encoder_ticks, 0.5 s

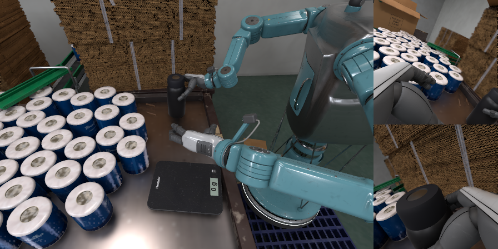R joints 95 -8 -111 75 -164 73 -2, 640 136 113, 62 62 -48, 71 -70 1, 74, tips 15 2 124, 21 90 125, 4 90 125. L joints -31 71 36 109 128 -28 16, 496 387 179, 31 -86 -41, -94 -34 0, 96, tips 15 12 123, 21 -106 124, 4 -106 125. Torso joints 210. Camera 408 781 565, 20 -71 -68, -96 -28 1
3126,1955,780,2898,180,2884,2029,74,15,2,124,21,90,125,4,90,125,1700,2850,2460,3287,3508,1730,2228,96,15,12,123,21,-106,124,4,-106,125,210

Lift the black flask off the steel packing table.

3132,1955,785,2905,185,2889,2025,54,18,49,115,20,59,121,4,74,123,1699,2850,2460,3287,3507,1730,2228,96,15,12,123,21,-106,124,4,-106,125,210
